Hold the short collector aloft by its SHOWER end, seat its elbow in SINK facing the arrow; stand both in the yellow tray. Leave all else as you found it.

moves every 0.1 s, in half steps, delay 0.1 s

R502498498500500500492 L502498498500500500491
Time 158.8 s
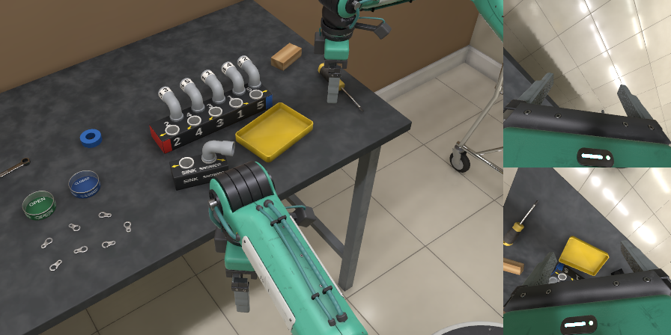C547 R537699498501600500489500401110e619657541 L489703377500600500491500400110e538661299

R486498492500500504500
R462500485502502510487 L504498502502500500478
R436504477504504516500 L504498504
R417506466504504522488 L504500506504502500486
R407512464504504524500 L504498508504502500500
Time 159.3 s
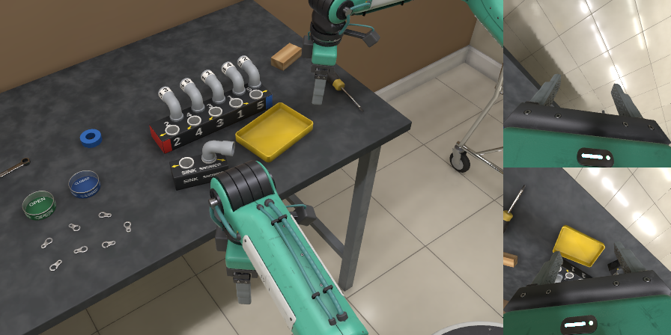C547 R527700494492600501487500401079e613656539 L490702378500600501490501400077e538661299

R405516464506504526487e441494471 L506498508504500500486
R407522466506504526500e443494469 L506498508504500500500
R409526466504504526500e443504469 L506498506504500500497
R411532466504504524500e445510469 L504496506504500500500
R411536466504502524500e443512465 L504498508504502500500
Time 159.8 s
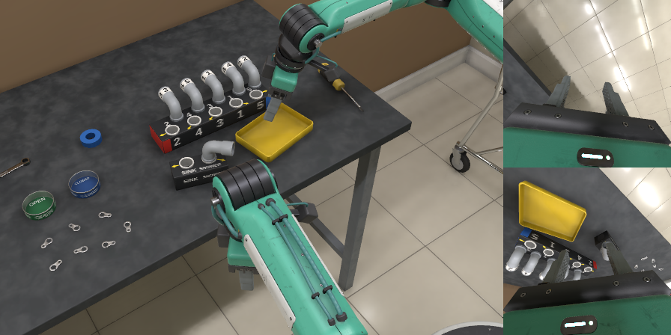C547 R500706486470595506483501401064e598655531 L491702381500600505490505401056e538662299

R415538468502502524500e449516467 L504498508504502500500
R419540471502504524497 L504498506
R436534475502504520500 L506496504502500500500
R458524481502502514500 L504498502502500500500
R478512490502500508500 L504498500
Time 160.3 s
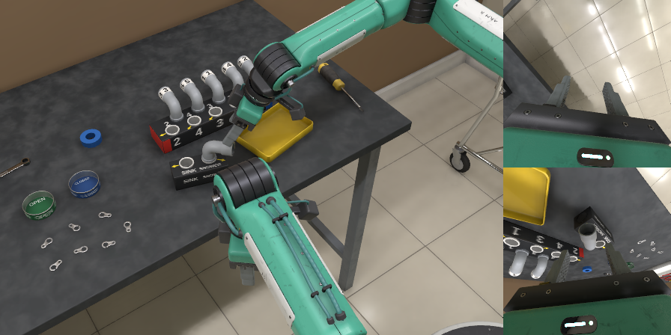C547 R479717479453588510480500402061e585659523 L491702383500600507489507401056e538663300

hold
hold
hold
hold
hold
R502494498 L502496496
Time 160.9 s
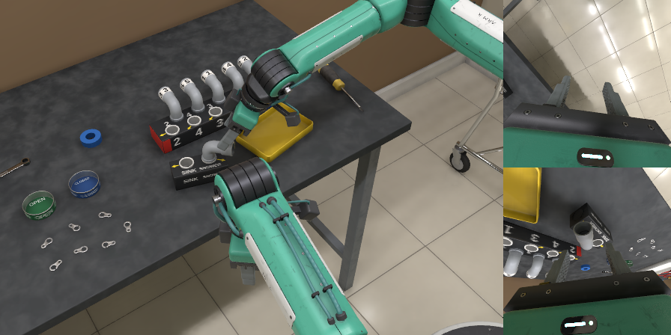C547 R477718478451587510480500402061e583660521 L491702383500600508489508401056e538663300

L504496496
hold
hold
R500500498
R490512502500502500500
R480526506
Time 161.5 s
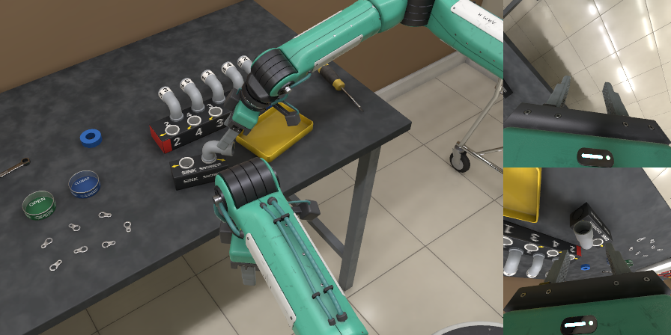C547 R477718478451587510480500402061e583660521 L491702383500600508489508401056e538663299

R476534506500502500500
R474536506
R478532506
R482530502
R488524502
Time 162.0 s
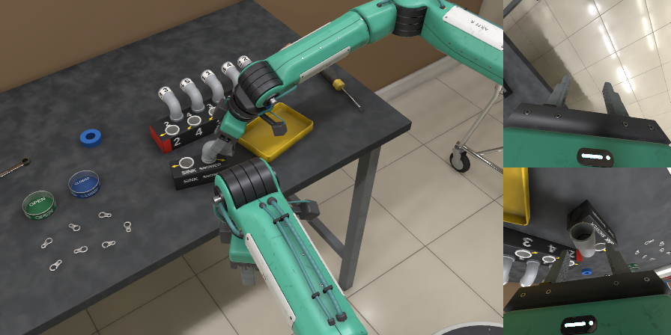C547 R470727480452587511479500402061e578665518 L491702383500600508489508401056e538663299

R490520502500500500460 L502498498
R494510500500500500460
R498502498500500500460
R502498498500500500469
hold
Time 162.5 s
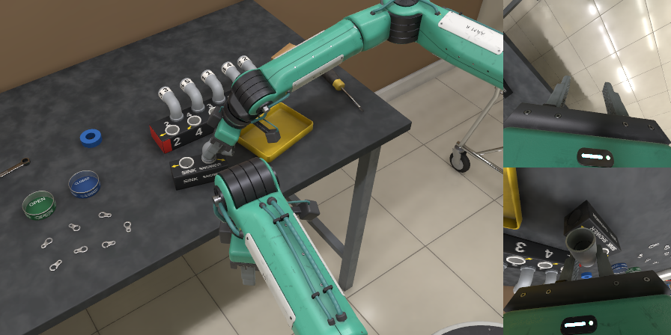C547 R467732481452587510479500402028e576667516 L491702383500600508489508401056e538663299

hold
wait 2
R510474494
R520452492500504500500 L502500504504500500500
R534444489494522502500 L504502526514502502500
R544452489490540500500 L505508550526504502500
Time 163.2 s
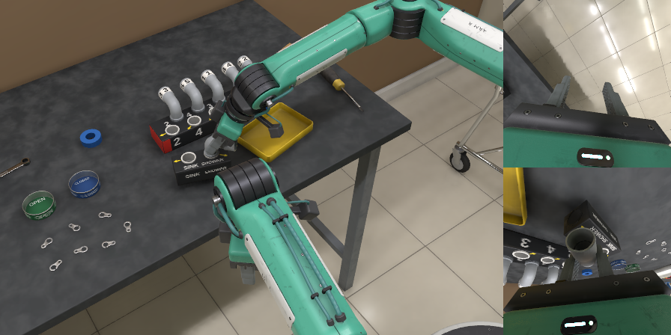C547 R470726480452587512475499403028e577665517 L491702384500599510489510401056e538663299

R544466491488550500500e502478498 L505512564532506503500
R542480493486552500500e498484496 L503512568534506505500
R540488493486552498500e498492496 L503512568534506505500
R542488493486554498500e494496494 L505512568534506505500
R540486493486554500500e494496494 L505510566534506505500
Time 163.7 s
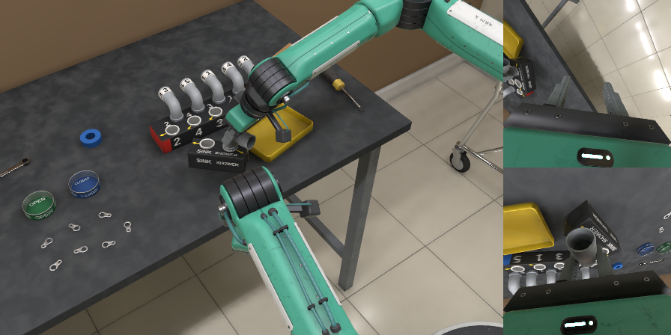C547 R482720478461589522433489426028e580660518 L492706403499592539483538409056e537673301

R538486495486554500500e498492496 L505508566536506505500
R536486493486552500500 L505510568536506503500
R534486493486552500500 L505508568534506503500e502550520
R534488493486552500500 L505508566534506505500e502550524
R536486493486554500500 L505508566536506505500e504554526
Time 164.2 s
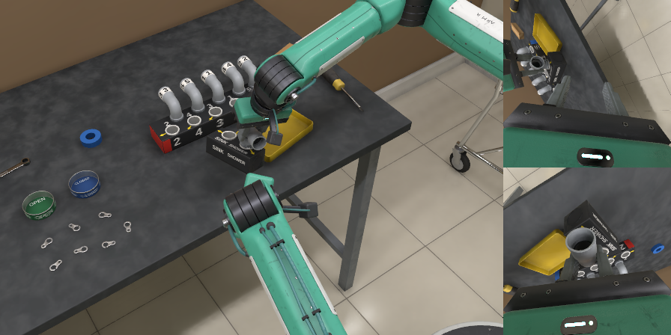C547 R491717476474593526406482471028e580658518 L492709422499575566476564427056e537686305

R534486493486554500500 L505508566536506503500e507562530
R532486495486554500500 L505506564534504503500
R532486497486552500500 L505508564534504505500
R532484497486552500500 L505506564536506505500
R530484495486552500500 L505506562534506505500
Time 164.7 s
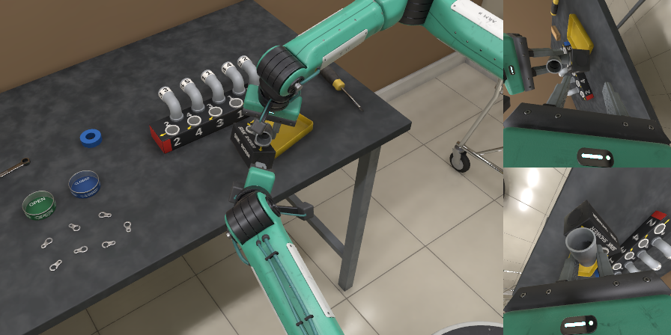C547 R500713475487596523404482523028e581657519 L493712440502550587470583453056e539701313

R528486495486550500500 L505504558532504505500
R522488496490538498500 L505502544526504502500
R516492496494524500500 L505502528518502502500
R508494494498512500500 L504498512
R504496496500504500500
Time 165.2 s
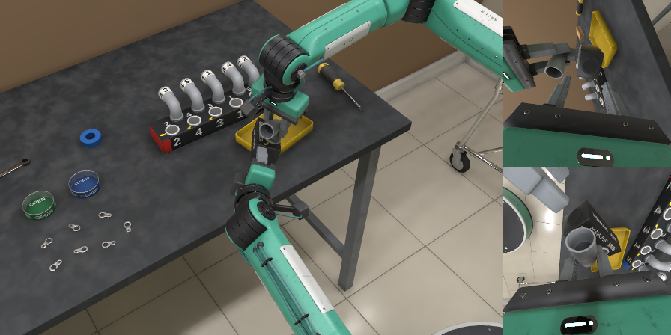C547 R506711474495598517419486557028e583658521 L494714453504529596467591474056e544716325

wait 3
R502496498 L502498498
hold
L504496498
hold
hold
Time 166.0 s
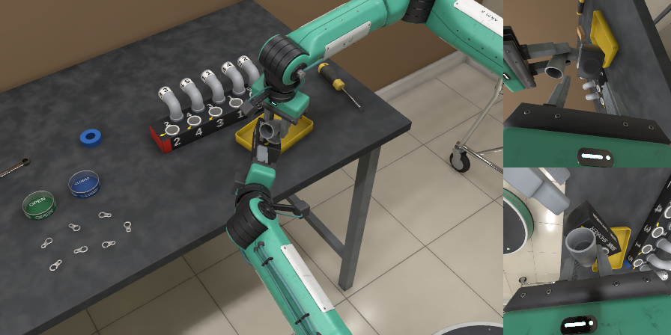C547 R506711474495598517419486557028e583658521 L494713453504528596467591474056e544716325

L502498498
hold
L498500508
L494508524
L493512538502502502500e501494548
L499514546
L503512550
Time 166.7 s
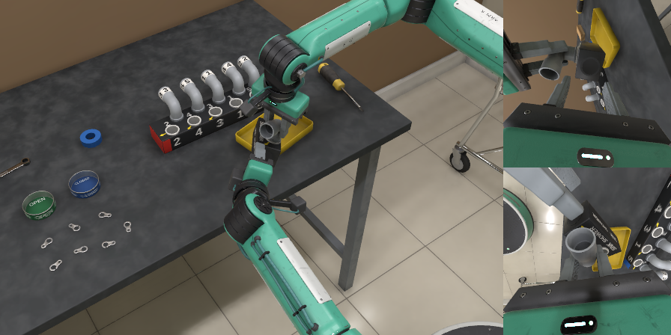C547 R506711474495598517419486557028e582658521 L493715458505528596466591475056e544716331

L505512550
L505510546
L503508538
L504504526
L504500510
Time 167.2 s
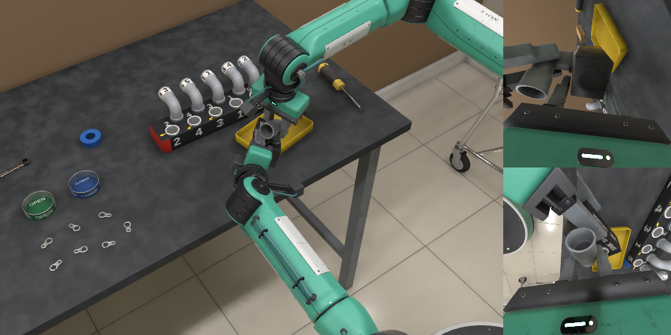C547 R506711474495598517419486557028e582658521 L493719473505528596466591476056e546715346

L502498500500498500460
L502498498500498500460
L502498498500500500460
L502498498500500500490
L502498498500500500490
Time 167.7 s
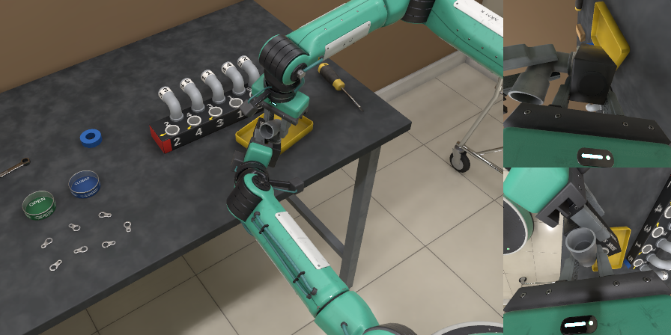C547 R506711474496598517419486557028e582658521 L493720474504528596466591475046e547714347

L504498498500500500490
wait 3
R504488500496510498500
R508478502492522494500
R508478504490530492500
R506480502490534490500
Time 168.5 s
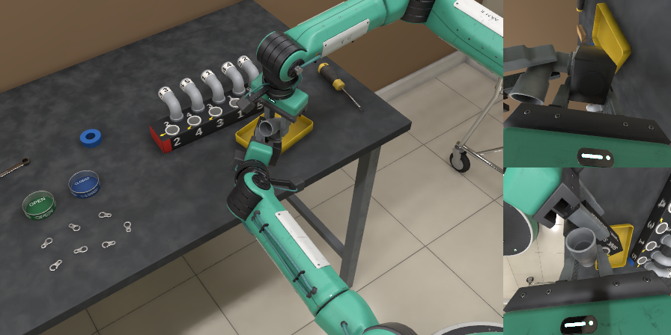C547 R506710475500599513425491566028e582658521 L494719474505527596467591476046e547714347

R506480502488536490500
R506478502488538490500
R506476504488538490500e494494494
R506478504488536490500
R506484504488536492500 L502496496
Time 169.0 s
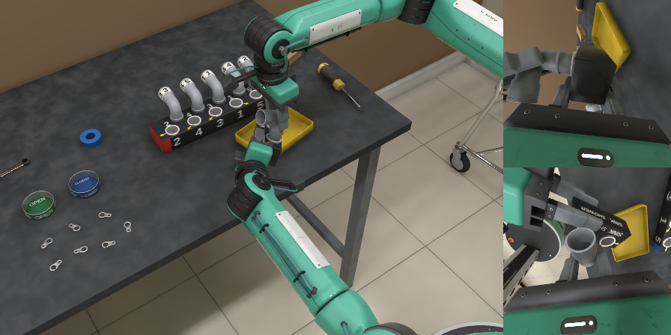C547 R507706476512599501449505586028e582658520 L493720474504528596467591475046e547715347

R504486506488540490500 L500494496502500500500
R500490510488544486500 L496494494504500498500
R496494512488548482500 L494496492506500494500
R492496512490552482500 L494496490508500494500
R492496510492552482500 L496494492508500494500
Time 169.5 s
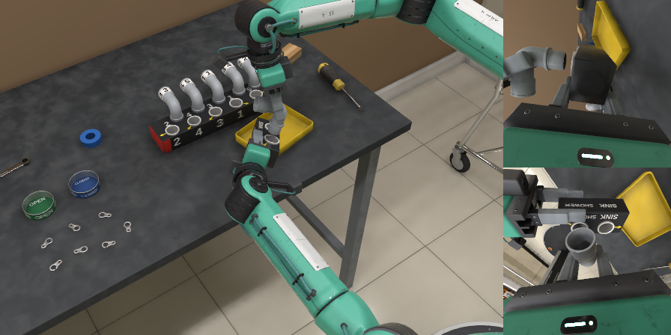C547 R507703479520596483489520597028e583659521 L492720473505526597468592477046e547715347

R494496510492552482500 L496494492508500494500
R494496512492552484500 L496494492508500494500
R494498512492552486500 L494496494508500494500
R494498512492554486500e504504506 L494494494508500494500
R492498512494554486500e506502506 L496496492508500494500
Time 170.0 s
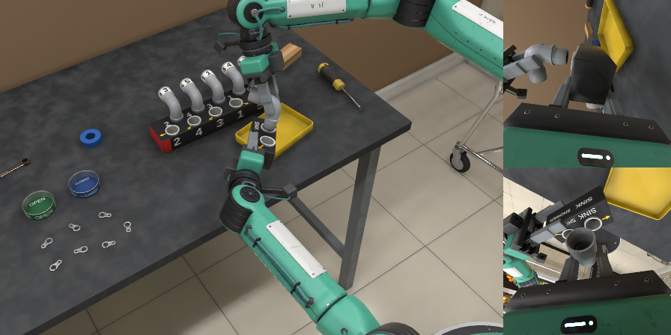C547 R504703483522591464541525588028e583661522 L490719472506518598473595484046e549718348

R494496510494550488500e508504508 L496496490508500494500
R496500506496538492500 L496496492506500494500
R498498504498526494500
R500498500500512496500
R502498498500504500500
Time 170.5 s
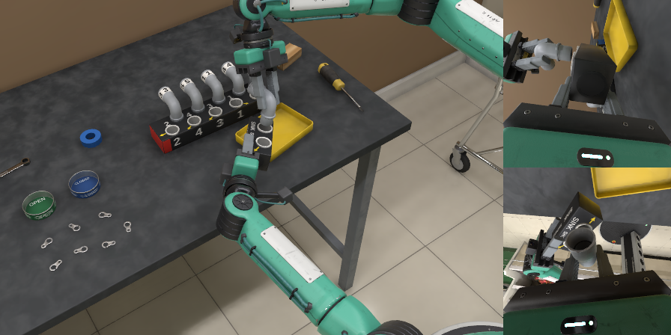C547 R502703486515587452574522563028e587662525 L488719471507513599478597489046e550719349

R502498496 L502496496
hold
hold
hold
L502496496
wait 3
R502504492
R500512488500502502500
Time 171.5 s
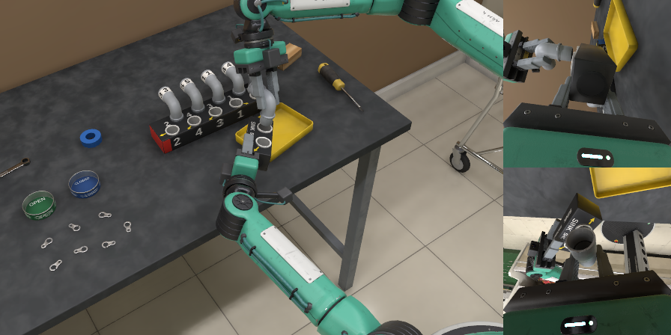C547 R502704486514587452576522562028e587662525 L488719470507513599478597489046e550719349

R498518490
R498518496498504502500
R498518496498508502500
R500518496496510500500
R500520496496512500500
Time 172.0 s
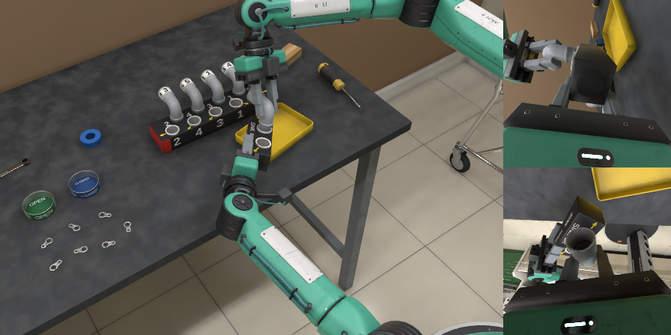C547 R501708484511586450577524559028e587664526 L488720470507514599478597488046e549719349

R498520496494518500500
R500518498492526498500 L504490498
R502518498492534496500
R502518496492538496500 L506486500508502496500
R502516496492540494500
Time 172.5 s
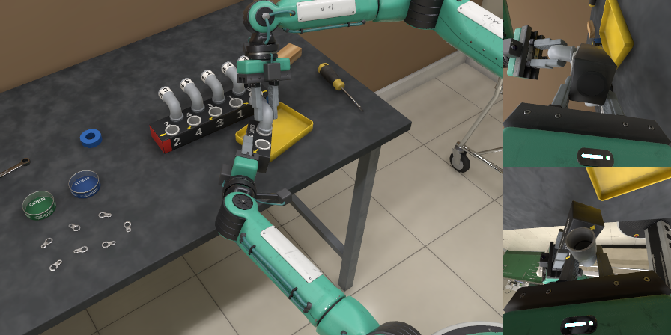C547 R501712484501582443588526540028e592667529 L488720470507516598476596486046e549719348

R502518496490540494500
R502518496490538494500
R502518496492538494500 L508482500
R500518496490538494500 L508482500510500496500
R502516496492532494500
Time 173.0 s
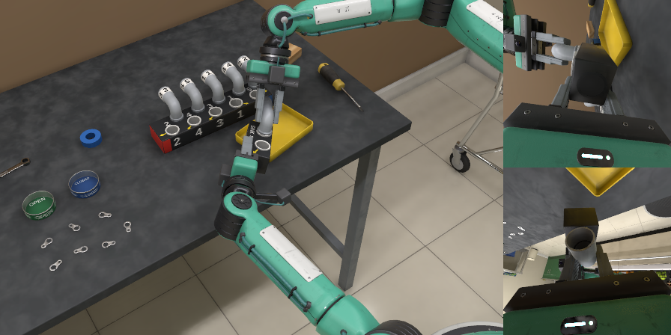C547 R501714484484576438597524504028e601670535 L488721470507517598476596485046e549718348

R500514496494526496500
R500512496498516498500
hold
R498512498
hold
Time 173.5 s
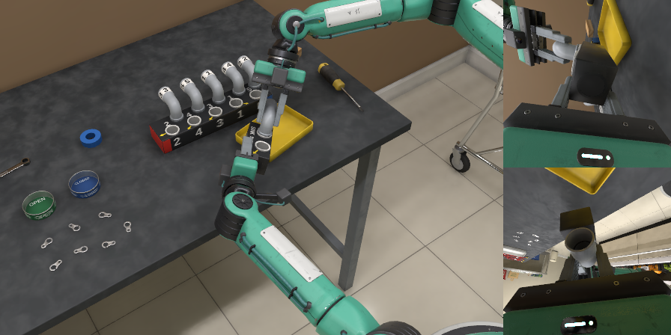C547 R501715484475574438597521486028e606671537 L487721470506517598476596485046e549718348

R500510498
R502496498504502498500
R504484498508502496500e488482494
R506476498510500496500
R506476498508498498500
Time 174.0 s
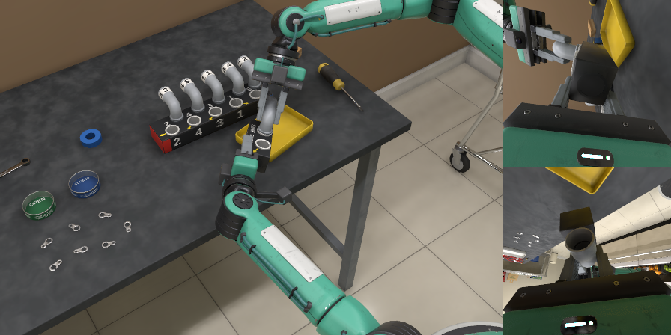C547 R501712484476577440597520487028e605667537 L488719470506514599478597488046e549719349

R504484498
R502490498
hold
R502492498
L502502496498500502520
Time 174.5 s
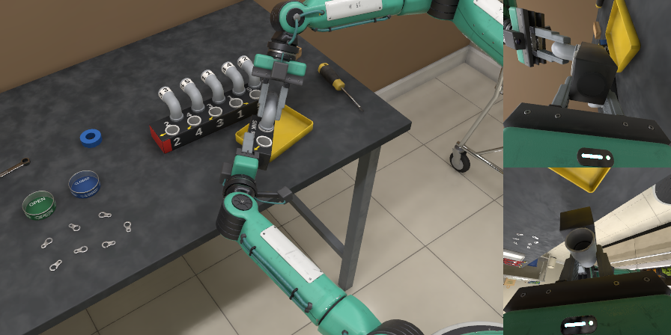C547 R502711484478579442597519488028e605667537 L488718471507511599479597491046e550719349

hold
L502502494
L502498492
L502498488
L501494470
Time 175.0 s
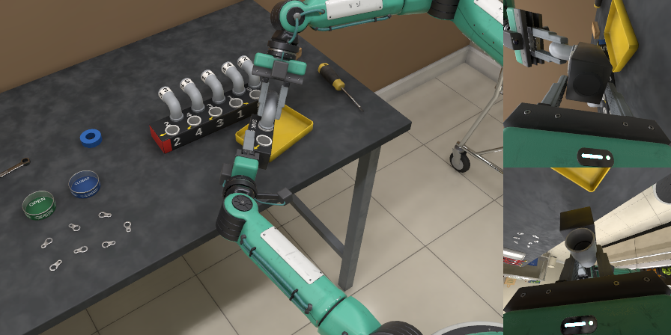C547 R502710484477578442597519488028e605667537 L488719470507512599478597490066e550720349

L499492450e493506458
L497490430e491508442
R504498502500504498500 L497488424
R513508528500518492500 L497488440
R525518558502532486500 L495488462
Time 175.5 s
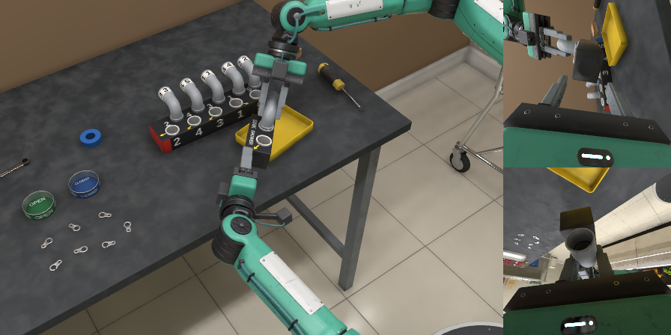C547 R502710485477579443597518485028e605666537 L487717454507512599478597489066e548722335

R531524579502542482500 L496488484
R533528583500546478500 L498490498
R531528581500546478500
R527524576502544480500
R521518558502536486500
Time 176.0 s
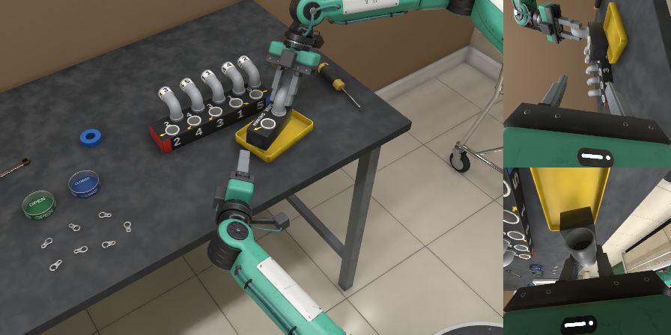C547 R510718507471584455585501447028e617668542 L486715452507512599478597490066e548722332

R513510536502522492500
R508504516500510494500
R504500504500504498500
hold
hold
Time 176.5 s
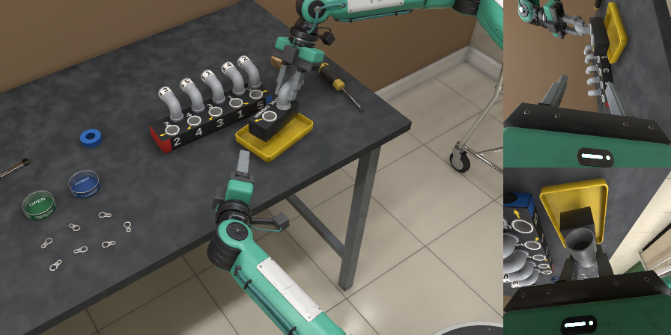C547 R512721514470587460576496435028e622668543 L486715452507512599478597490066e548722332

hold
hold
R502496496
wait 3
R500514498
R498532498
R500538498
R502534500
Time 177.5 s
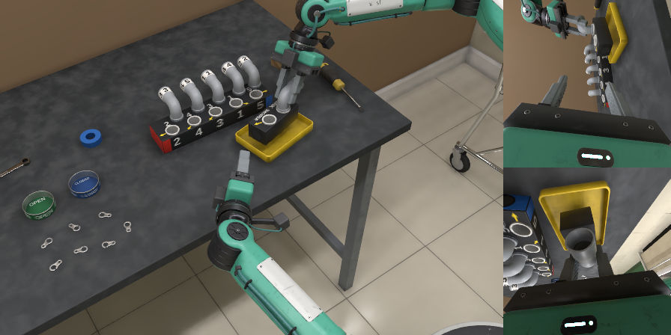C547 R512725514470587460576496435027e621669543 L486715452507512599478597490066e548722332

R502524500e494502498
R502514498e494500498
Re494500498
hold
R502500498
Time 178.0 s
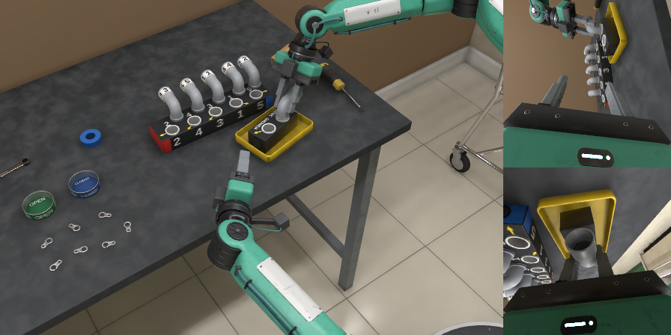C547 R512731514470587460576496435028e621670543 L486715452507512599478597490066e548722332

hold
R502500498500500500531
hold
R502498498
R504494498
R506488500
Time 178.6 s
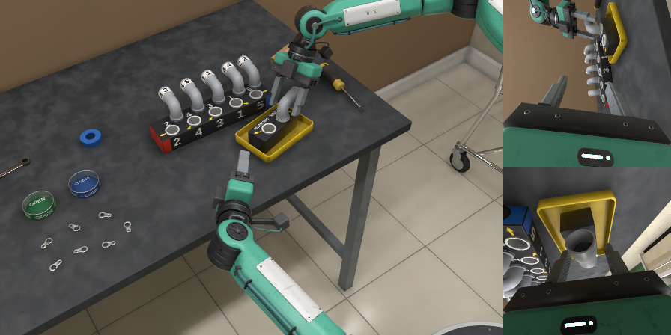C547 R512732514470587460576496435059e620670543 L486715452507512599478597490066e548722332

R510476508
R514462514
R518448520
R522438524
R524436526
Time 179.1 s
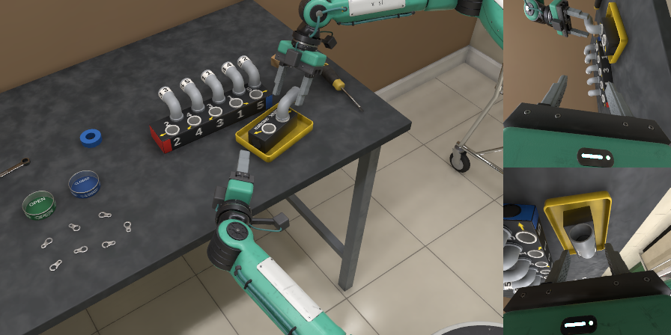C547 R515724517470587460576496435058e624669543 L486715452507512599478597490066e548722332

R522440524
R516452518
R512466512
R508482504
hold
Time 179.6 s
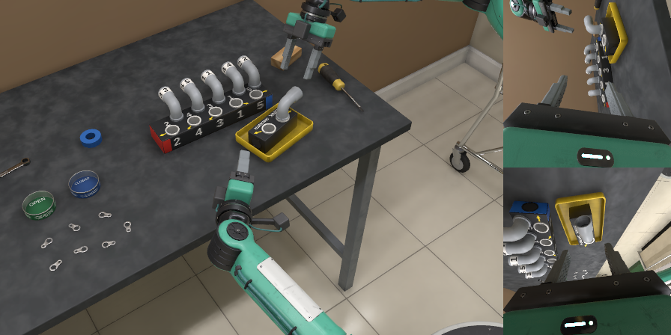C547 R519710524470587460576496435058e629667544 L486715452507512599478597490066e548722332

hold
hold
hold
hold
hold
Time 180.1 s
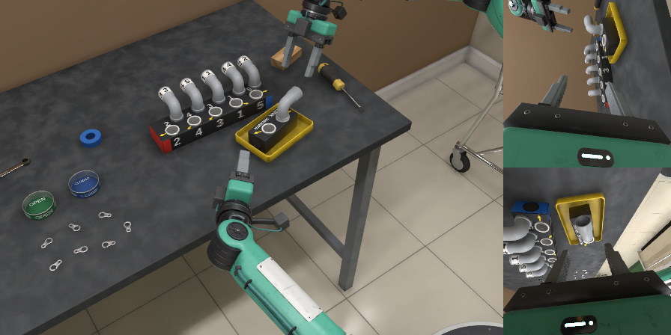C547 R520710524470587460576496435058e629667544 L486715452507512599478597490066e548722332

hold
hold
hold
hold
hold
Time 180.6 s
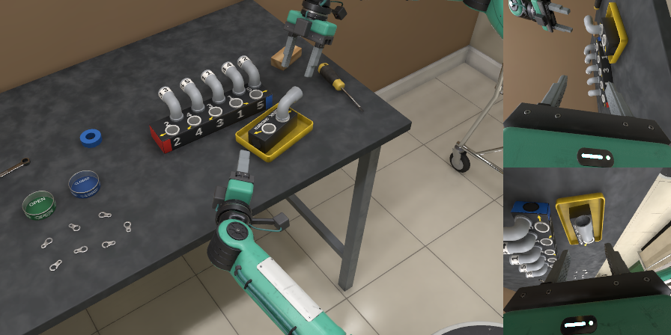C547 R520710524470587460576496435058e629667544 L486715452507512599478597490066e548722332

done
